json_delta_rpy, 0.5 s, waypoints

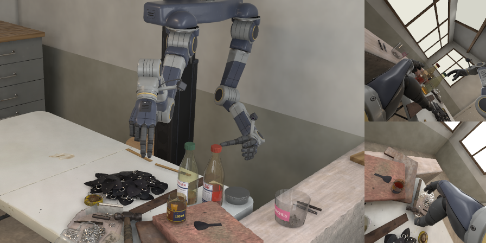R 380 -691 237, 0 0 -100, 61 -79 0, 82, tips 15 -2 124, 24 96 125, 7 96 125, -10 40 66, -22 39 59. L 384 -252 122, -27 -95 14, -96 24 -17, 96, tips 2 12 121, 21 -109 123, 4 -110 125, -13 -110 121, -28 -104 102. Camera 1395 -1744 859, -60 72 -35, 75 66 5

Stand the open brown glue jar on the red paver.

{"done": true}
